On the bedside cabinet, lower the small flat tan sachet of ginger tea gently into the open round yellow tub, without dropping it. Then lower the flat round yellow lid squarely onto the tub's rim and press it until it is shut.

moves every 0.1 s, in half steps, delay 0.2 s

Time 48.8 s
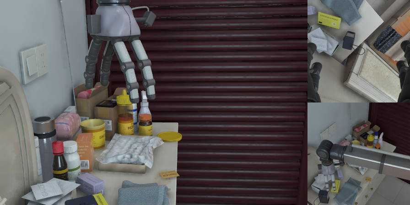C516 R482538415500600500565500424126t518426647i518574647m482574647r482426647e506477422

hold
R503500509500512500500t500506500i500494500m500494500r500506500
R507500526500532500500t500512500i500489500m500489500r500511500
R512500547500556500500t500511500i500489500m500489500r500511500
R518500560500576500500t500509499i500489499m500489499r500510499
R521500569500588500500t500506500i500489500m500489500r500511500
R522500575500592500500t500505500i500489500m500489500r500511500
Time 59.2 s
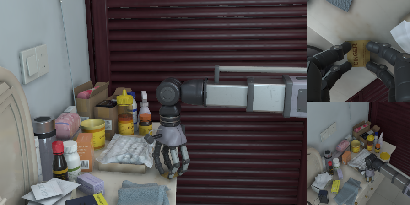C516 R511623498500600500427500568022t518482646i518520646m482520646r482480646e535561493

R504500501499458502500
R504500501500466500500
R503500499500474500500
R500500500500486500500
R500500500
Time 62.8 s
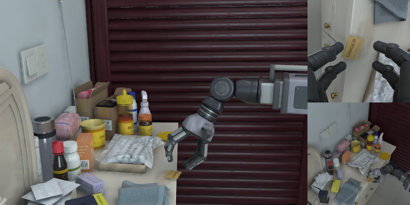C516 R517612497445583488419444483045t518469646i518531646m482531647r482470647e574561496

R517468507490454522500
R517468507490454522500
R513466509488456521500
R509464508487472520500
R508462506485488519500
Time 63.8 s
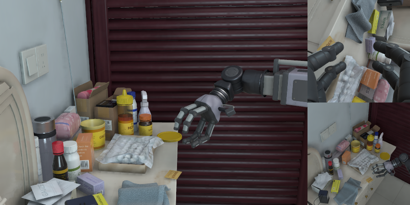C516 R522593499433552447460414468045t518469646i518531646m482531647r482470647e584561518

R503480502492500509500
R502490501
hold
hold
hold
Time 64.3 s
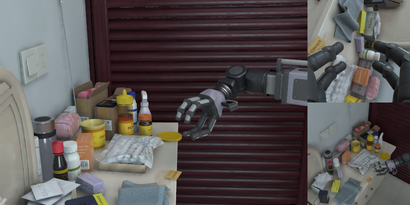C516 R523588500430544444466410473045t518469646i518531646m482531647r482470647e586561520

R500506500e501508498
R500518500e501520498
R500534500e501534498
R500546500e501542498
R500556500e499546497
R500558500e499546497
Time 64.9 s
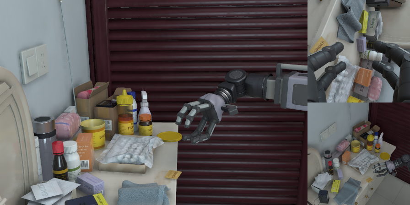C516 R523596500430544444465410472045t518469646i518531646m482531647r482470647e586567520

R500556500e499544497
R500554500e499544497
R500550500e501544498
R500552500e501546498
R500552500e501546498
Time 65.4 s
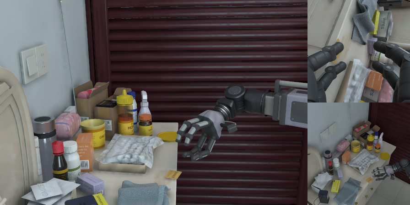C516 R523608500431545444464411472045t518469646i518531646m482531647r482470647e586580520

R500552500e501546498
R500550500e501544498
R500550500e501546498
R500546500e503546499
R500536500e504542501
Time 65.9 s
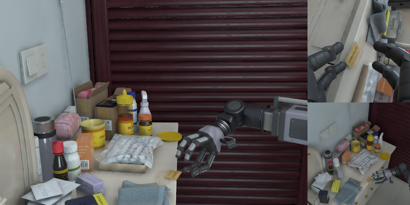C516 R523620500430545444465411472045t518469646i518531646m482531647r482470647e586592520

R500522500e503526499
hold
hold
R497498498t500502500i500498500m500498500r500503500
R494500494t500507500i500495500m500495500r500506500
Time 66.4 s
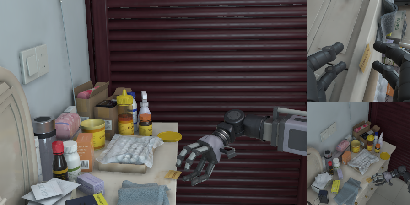C516 R523625500430544444466410473045t518469646i518531646m482531647r482470647e586598520

R491500492
R489500491i500495500m500495500r500506500
R491500492t500504500i500495500m500495500
R492500494i500495500m500495500r500503500
Rt500503499i500495499m500495499r500506498
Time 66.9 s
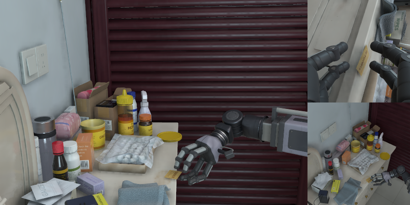C516 R520625498430544444466410473030t518478646i518524646m482524647r482478647e584598518

Rt500512496i500483494m500483494r500519493
Rt500502500i500496499m500496499r500504499
Rt500498502i500503502m500503502r500495502
Rm500508503
Rt500503501i500499502m500499502r500501502
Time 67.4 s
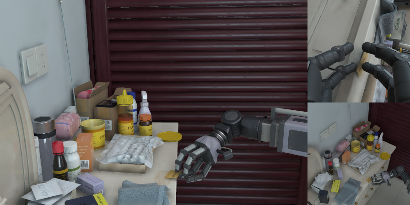C516 R520625497430544444466410473017t518482646i518516645m482516645r482486645e584598518

Rr500504500
Rt500506500i500494500r500505500
Rt500505500i500494500m500494500r500505500
Rt500505500i500494500m500494500r500505500
Rt500505500i500494500m500494500r500505500
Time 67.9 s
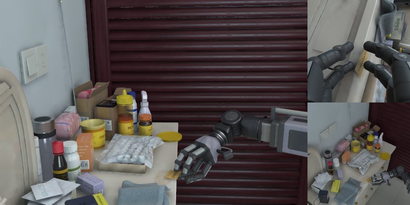C516 R520625497430544444466410473011t518487647i518514647m482515647r482486647e584598518

Rt500505500i500494500m500494500r500506500
Rt500505500i500494500m500499500r500506500
Rt500505500m500499499r500507499
R498500499t500501499i500497499m500495498r500505498
Rt500503498i500494497m500491497r500508496
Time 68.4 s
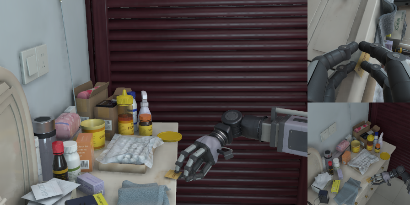C516 R520625498430544444466410473000t518493647i518507648m482511648r482489648e584598518

hold
Rr500507497
hold
R498496499
R498490499e500490500
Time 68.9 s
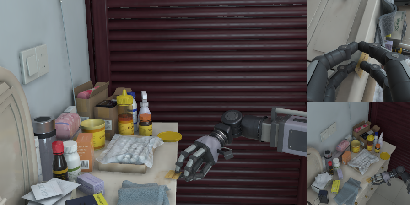C516 R520625497430544444466410473000t518493647i518506647m482509647r482490647e584598518

R498480499e500482500
R499472502e500472500
R499462502i500496498e500464500
R500454500e501458498
R500446500t500502499e503454499
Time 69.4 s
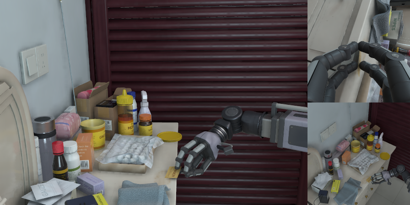C516 R520618497430544444466410473000t518493647i518506647m482508647r482491647e584593518

R500442500e504454501
R500444500e503454499
R500446500e503454499
R500446500e503454499
R500448500e503454499
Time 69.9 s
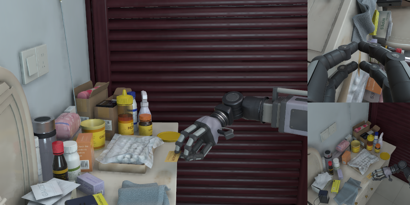C516 R520606497429542443467409474000t518493647i518506647m482508647r482491647e584580518

R500448500e501454498
R500450500e501456498
R500450500e501454498
R500448500e501454498
R500448500e503454499
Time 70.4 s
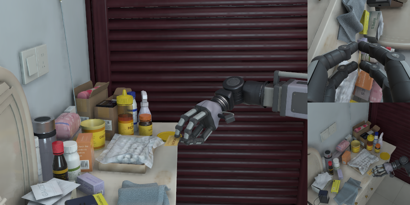C516 R520594497429542443467409474000t518493647i518506647m482508647r482491647e584568518

R500448500e503454499
R500450500e503454499
R500446500e503454499
R500446500e503454499
R500450500e503454499
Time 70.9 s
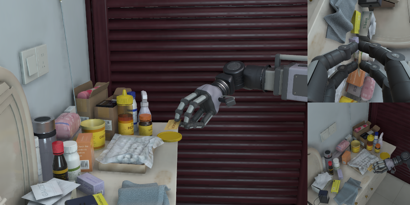C516 R520581497429542443467409474000t518493647i518506647m482508647r482491647e584555518

R500448500e501454498
R500446500e503454499
R500448500e503456499
R500448500i500497498e501454498
R500450500e501454498
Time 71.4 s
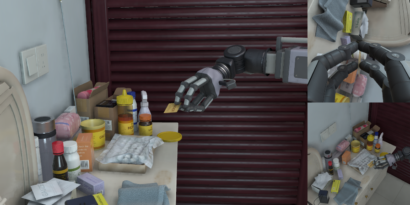C516 R520569497429542443467409474000t518493647i518506647m482508647r482491647e584543518

R500448500e501454498
R500450500e501454498
R500456500e501454498
R500466500t500502499e499458497
R500476500e499472497
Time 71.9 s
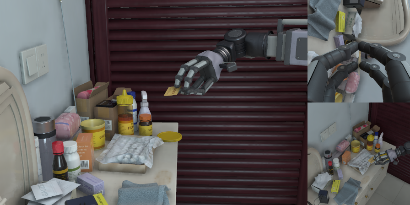C516 R520557497430543443466410473000t518493646i518506646m482508647r482491647e584530518

R500486500e501486498
hold
hold
hold
hold
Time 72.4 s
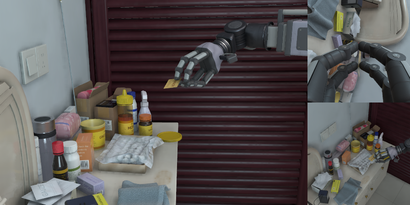C516 R520553497430544444466410473000t518493646i518506646m482508647r482491647e584526518

R485514516503516492500
R465530535504532483500
R447544554505548474500
R434554567505560467500
R427556574502564465500
R423554576498566463500
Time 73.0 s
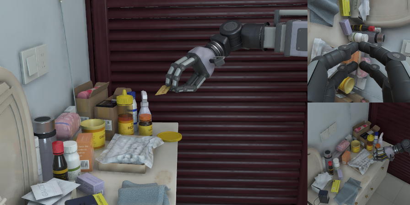C516 R510562508425558468444419484000t518493646i518506646m482508647r482491647e578526515

R423552576493566464500
R421548575487564465500
R419542576483564467500
R417538575481562471500
R415534573477562473500
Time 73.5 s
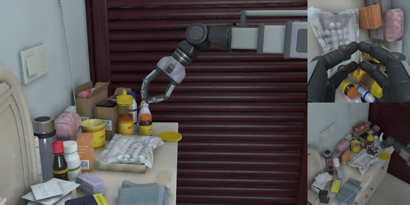C516 R490575529440580502424442530000t518493646i518506646m482508647r482491647e550526517

R413530570473562475500
R410526563471560478500
R406520558469560482500
R400516554466560487500
R398510545465558491500
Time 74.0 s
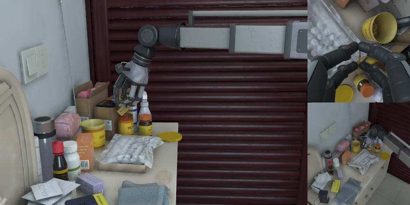C516 R465583548464593508449473581000t518493646i518506646m482508647r482491647e513526532

R404506537468554498500i500496499
R414502529471548500500
R432498522477536502500
R450496517484526502500i500496498
R476496508492514502500
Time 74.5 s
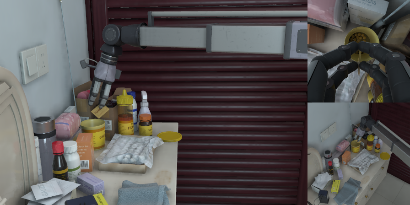C516 R443584557467594498486498599000t518493646i518506647m482508647r482491647e487526547

hold
hold
R497500501
R493500500500500500500
hold
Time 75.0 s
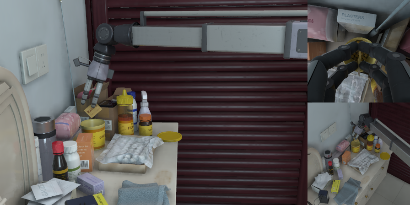C516 R441584557466594497490500600000t518493646i518506646m482508647r482491647e484526549

hold
hold
R500504500
R500516500e501516498
R500532500e500532500
R500548500e498542499
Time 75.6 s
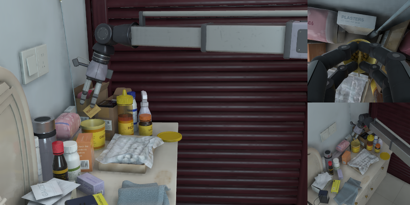C516 R440585557466594497490500600000t518493646i518506646m482508647r482491647e483527549

R500558500e496546499
R500558500e496546499
R500556500e497546501
R500558500e498546499
R500554500e500544500
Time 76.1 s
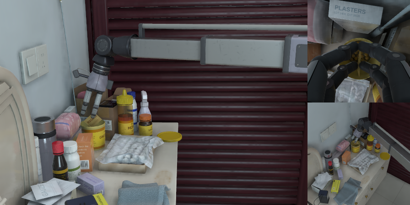C516 R440596557467594497490500600000t518493646i518506646m482508647r482491647e483539549

R500544500e507546500
R500528500e507530500
hold
hold
hold
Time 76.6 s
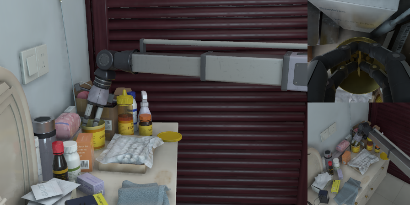C516 R440606557466594497490500600000t518493646i518506646m482508647r482491647e483548549

hold
Rm500502500r500498500
hold
Rt500503499
Ri500495499m500502500r500498500
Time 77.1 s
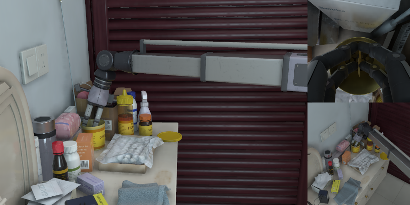C516 R440606557466594497490500600000t518493646i518506646m482510647r482490647e483548549

hold
Ri500495498
Rm500502500r500498500
hold
hold
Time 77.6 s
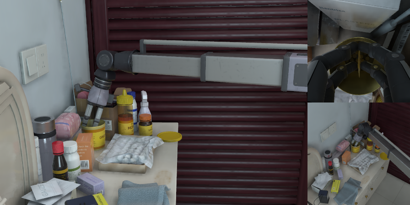C516 R440606557466594497490500600000t518493646i518506646m482510647r482490646e483548549

R500498500
R500496500
R500494500
Rm500503501r500497501
Rr500497501
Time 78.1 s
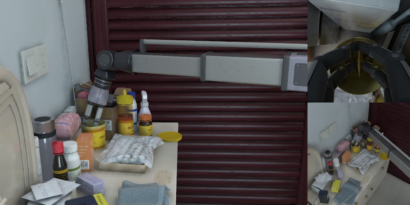C516 R440606557466594497490500600000t518493646i518506646m482511647r482489646e483548549

Rm500502500
hold
Rr500498500
hold
Rm500502500
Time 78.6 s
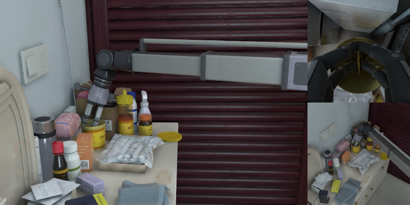C516 R440605557466594497490500600000t518493646i518506646m482512647r482488647e483547549

R500490500e502490501
R500474500r500497500e502474501
R500456500r500499501e504460501
R500446500m500501500r500499500e504454501
R500446500e504454501
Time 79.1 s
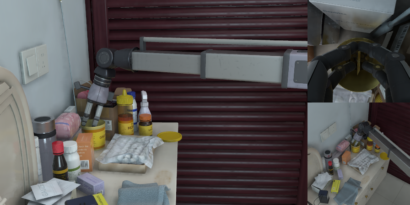C516 R440602557466594497490500600000t518493646i518506646m482513647r482486646e484543549

R500454500e500454500
R500468500e497468501
hold
hold
hold
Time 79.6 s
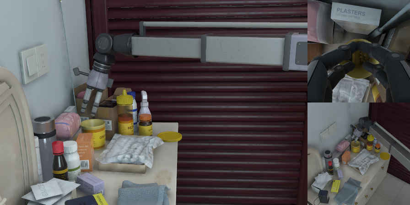C516 R440591557466594497490500600000t518493646i518506646m482514647r482485646e484533549

hold
hold
hold
hold
R521500494t500492500i500509500
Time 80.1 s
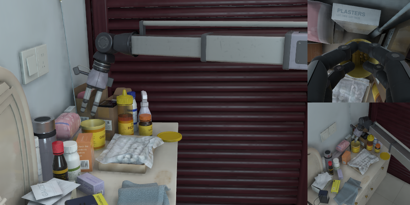C516 R440591557466594497490500600000t518493646i518506646m482514647r482485646e484533549

R543500490t500487500i500514500m500506500r500495500
R569500483500492500500t500482500i500519500m500512500r500489500
R583502480499480497500t500482500i500520500m500516500r500484500
R591506479503456492500t500482500i500520500m500518500r500482500
R588508479505432489500t500482500i500520500m500519500r500481500
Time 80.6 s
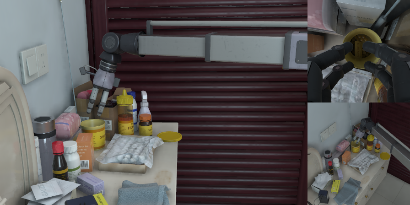C516 R450591554466594495486500599026t518478647i518520646m482521647r482479646e496533546

R587508481505420489500t500482500i500519500m500519500r500481500
R590508483505416489500t500482500i500519500m500519500r500481500
R594506485508414488500t500482500i500519500m500519500r500481500
R590506490511416491500t500485500i500516500m500516500r500484500
R589506504512416493500
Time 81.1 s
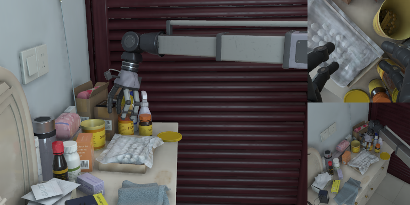C516 R477593549485597483425500566089t518447647i518552647m482552647r482448647e509533547

R588506520512416493500
R580504539512416496500
R572502555513416499500
R564502566513418502500
R558504572513418502500
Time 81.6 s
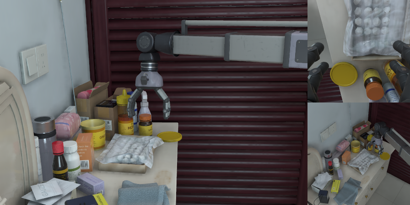C516 R499594555500599488400499496108t518438647i518562647m482562647r482438647e521533550

R549502571512422503500
R541502565509430504500
R530500553508446503500
R522500539506462502500
R510500521503478502500
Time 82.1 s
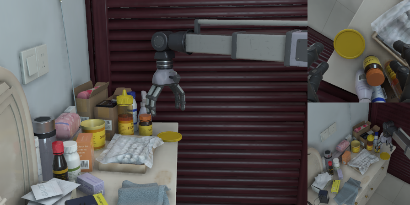C516 R511595572501600498420499440108t518438647i518562647m482562647r482438647e531534559

hold
R500500500
hold
R500500500
R500508500e498508499
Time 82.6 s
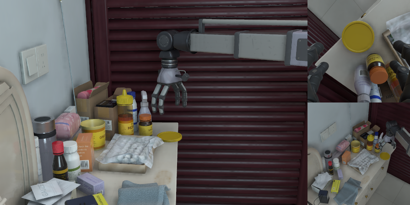C516 R513595575500600500429500430108t518438647i518562647m482562647r482438647e533534561

R500524500e498524499
R500542500e498538499
R500554500e498546499
R500560500e500548500
R500560500e500546500
R500556500e500546500
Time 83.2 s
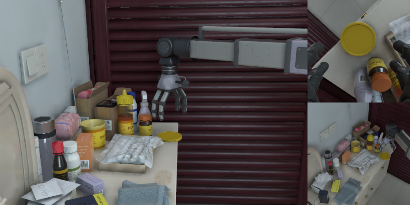C516 R513603575500600500429500430108t518438647i518562647m482562647r482438647e533543561

R500544500e498544499
R500526500e498526499
hold
hold
hold
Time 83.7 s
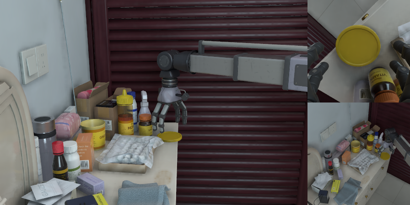C516 R513613575500600500429500430108t518438647i518562647m482562647r482438647e533551561

hold
hold
R500504500
R500516500e500516500
R500532500e500532500
R500544500e500542500
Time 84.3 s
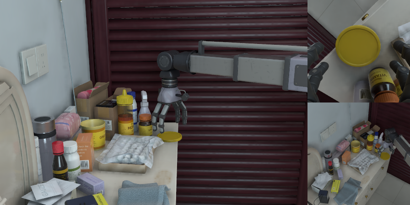C516 R513614575500600500429500430108t518438647i518562647m482562647r482438647e533552561

R500544500e498544499
R500534500e498534499
R500518500e500518500
hold
hold
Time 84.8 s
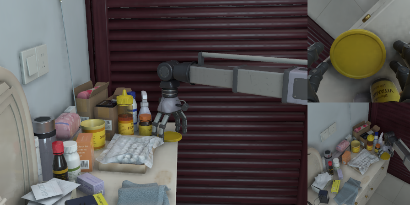C516 R513623575500600500429500430108t518438647i518562647m482562647r482438647e533562561

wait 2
Rt500506500i500496500m500497500r500503500
Rt500511500i500490500m500491500r500509500
Rt500512500i500488500m500490500r500511500
Rt500508500i500488500m500490500r500511500
Rt500505500i500488500m500490500r500511500
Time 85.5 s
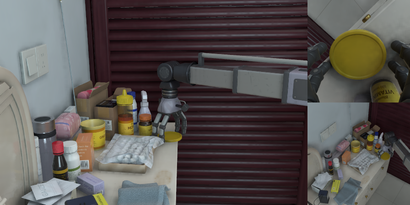C516 R513623575500600500429500430090t518448647i518554647m482555647r482446647e533561561

Rt500495500i500496500m500496500r500504500
Rt500507501i500480500m500480500r500521500
Rt500520499i500465495m500464496r500538495
Rt500526498i500457491m500457492r500546492
Ri500459491m500458492r500547492
hold
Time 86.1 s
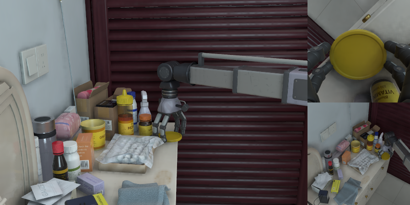C516 R513623575500600500429500430080t519450647i518546647m482550647r482447647e533561561

Ri500461491r500546492
hold
R500498500
R500490500e500490500
R500476500e500476500
R500460500e500462500
R499448502i500465492r500546491e498454499
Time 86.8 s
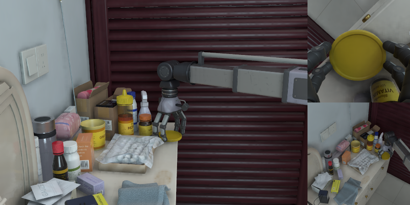C516 R513621575500600499429499430072t519454647i518542647m482546647r482448647e533559561

R500438500e499452497
R500440500t499517498m500460492e499454497
R500442500e499454497
R500442500e501454498
R500442500e501454498
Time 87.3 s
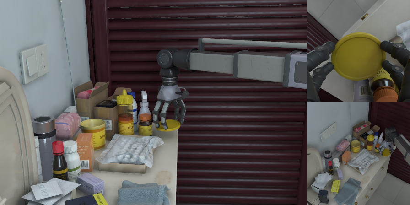C516 R513607575500600500429500430069t519456647i518541647m482547647r482449646e533547561

R500442500e501454498
R500440500e501454498
R500442500e501456498
R500448500e501454498
R500462500e501462498
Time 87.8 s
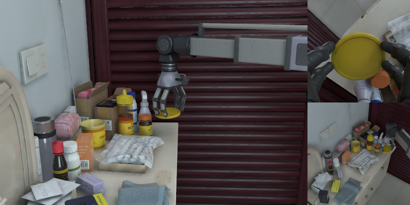C516 R513596575500600500429500430069t519456647i518541647m482547647r482449646e533534561

hold
hold
hold
R500504500
R500514500e501514498
